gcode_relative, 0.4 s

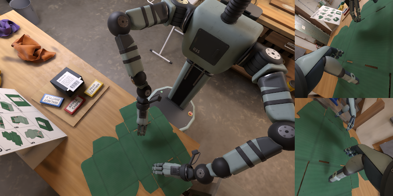R 498 -25 31, 10 7 -99, 77 63 12, 81, tips 13 -10 103, 18 89 104, 3 90 105, -11 90 102. L 590 185 36, 6 -10 -99, -55 83 -12, 81, tips 13 10 103, 18 -89 104, 3 -90 105, -11 -90 102. Base. Camera 710 69 805, -41 -21 -89, -63 77 11

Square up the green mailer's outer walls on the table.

T1 G91 G1 X-0.4 Y-0.1 Z-17.4 A0.0 B0.0 C0.3 S80.6
T2 G91 G1 X-0.2 Y-0.9 Z-17.7
